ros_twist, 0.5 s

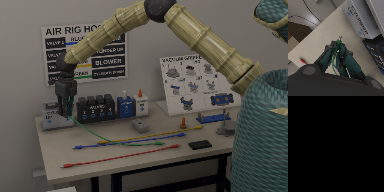R 909 -391 990, 11 -2 -99, -41 -91 -3, 12. Camera 244 1122 1745, 19 -90 -39, -98 -21 0

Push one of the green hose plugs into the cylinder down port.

twist: {linear: {x: 0.008, y: -0.092, z: -0.133}, angular: {x: 0.08, y: 0.19, z: -1.01}}
gripper: {position: 0.000}
